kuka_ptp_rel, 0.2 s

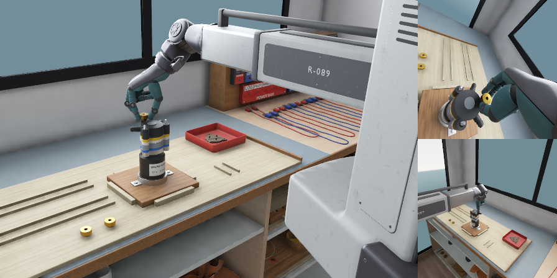R joints -21 89 150 29 -67 -56, 656 337 198, -1 -2 -100, 33 94 -2, 17, tips 14 32 121, 24 63 122, 6 65 122, -8 30 73, -17 31 64. Torso joints 710. Base. Camera -399 533 572, 87 -31 -38, -32 -95 3

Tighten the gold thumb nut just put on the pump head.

PTP_REL {A1 -3.69, A2 -0.10, A3 -28.9, A4 -16.26, A5 9.92, A6 31.48}
GRIP(1.6)
SET_ring({ring_x 0.2, ring_y -0.8, ring_z -2.9})
SET_little({little_x 0.5, little_y -0.2, little_z -2.6})
